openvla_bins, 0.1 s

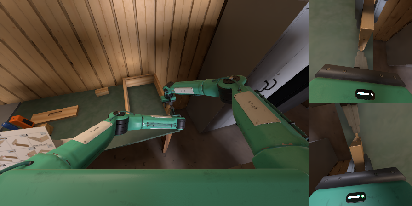R 107 26 894, 1 64 77, -97 19 -15, 22. L 127 114 871, -15 -6 99, 98 -15 14, 0. Base. Head 0 50. Camera 1572, 0 -64 -77

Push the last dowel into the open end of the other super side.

128 128 128 128 128 128 0 128 128 128 128 128 128 0 128 128 128 128 128
